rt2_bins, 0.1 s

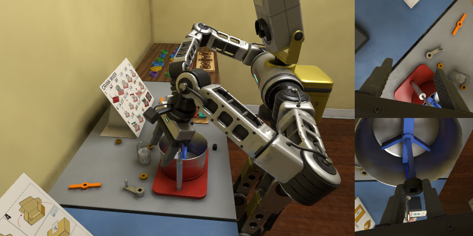R 369 122 204, -13 43 -89, -96 -30 0, 26. L 406 389 301, 38 -1 -92, 51 -83 22, 64. Base. Camera 306 887 705, 9 -85 -52, -99 -11 0

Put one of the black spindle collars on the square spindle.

0 128 128 120 128 128 128 255 128 128 128 128 128 128 108 128 128 128
